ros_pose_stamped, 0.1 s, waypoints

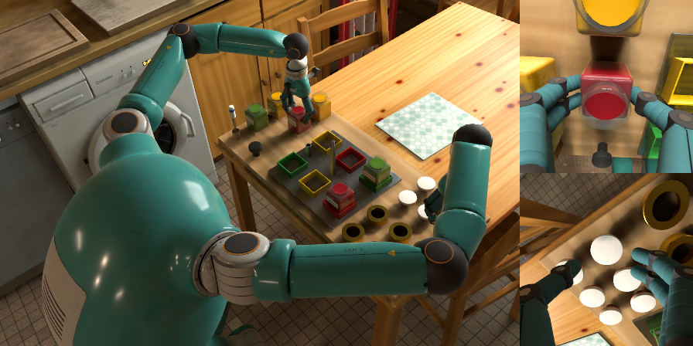R 600 -321 821, 0 0 -100, -87 50 0, 57, tips 0 -38 146, 12 36 146, -12 36 146. L 584 208 814, -1 1 -100, -1 -100 -1, 46, tips 0 31 145, 12 -32 146, -12 -32 146. Base. Camera -91 -668 1747, 35 60 -73, 79 -60 -11
right_pose: {position: {x: 0.6005, y: -0.3215, z: 0.8206}, orientation: {x: 0.499, y: -0.866, z: 0.000, w: 0.001}}
right_gripper: {position: 0.0571}
right_thumb: {thumb_x: 0.0000, thumb_y: -0.0379, thumb_z: 0.1456}
right_index: {index_x: 0.0115, index_y: 0.0363, index_z: 0.1465}
right_middle: {middle_x: -0.0115, middle_y: 0.0363, middle_z: 0.1465}
left_pose: {position: {x: 0.5837, y: 0.2080, z: 0.8136}, orientation: {x: -1.000, y: 0.003, z: 0.005, w: 0.007}}
left_gripper: {position: 0.0463}
left_thumb: {thumb_x: 0.0000, thumb_y: 0.0314, thumb_z: 0.1450}
left_index: {index_x: 0.0115, index_y: -0.0320, index_z: 0.1463}
left_middle: {middle_x: -0.0115, middle_y: -0.0319, middle_z: 0.1462}
base: {forward: 0.0000, left: 0.0000, turn_left: 0.000}

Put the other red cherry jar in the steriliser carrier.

right_pose: {position: {x: 0.6001, y: -0.3210, z: 0.8209}, orientation: {x: 0.494, y: -0.869, z: -0.001, w: 0.000}}
right_thumb: {thumb_x: 0.0000, thumb_y: -0.0377, thumb_z: 0.1453}
right_index: {index_x: 0.0115, index_y: 0.0366, index_z: 0.1465}
right_middle: {middle_x: -0.0115, middle_y: 0.0366, middle_z: 0.1465}
left_pose: {position: {x: 0.5853, y: 0.1600, z: 0.8539}, orientation: {x: -1.000, y: 0.002, z: 0.004, w: 0.007}}
left_gripper: {position: 0.0316}
left_thumb: {thumb_x: 0.0000, thumb_y: 0.0102, thumb_z: 0.1386}
left_index: {index_x: 0.0115, index_y: -0.0141, index_z: 0.1423}
left_middle: {middle_x: -0.0115, middle_y: -0.0140, middle_z: 0.1422}
base: {forward: 0.0003, left: 0.0000, turn_left: 0.000}
